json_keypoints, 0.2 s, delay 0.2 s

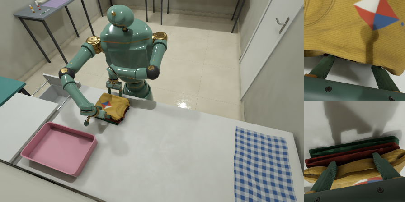R 528 -198 59, -37 14 -92, -36 -93 0, 78. L 352 -129 60, 28 -11 -95, -37 -93 0, 78. Base. Camera 1152 134 964, -63 1 -78, 6 100 -3
{"right": {"points": [572.4, -214.9, 169.3, 545.5, -152.0, 59.2, 510.1, -243.5, 59.2]}, "left": {"points": [318.1, -116.5, 174.1, 333.7, -175.1, 59.5, 369.6, -83.6, 59.8]}, "base": [0.0, 0.0, 0.000]}

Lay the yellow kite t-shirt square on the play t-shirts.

{"right": {"points": [569.0, -213.3, 168.8, 539.0, -149.6, 59.9, 503.5, -241.2, 60.4]}, "left": {"points": [318.4, -116.7, 174.1, 338.1, -176.4, 60.8, 374.0, -84.9, 61.4]}, "base": [0.0, -0.1, 0.000]}
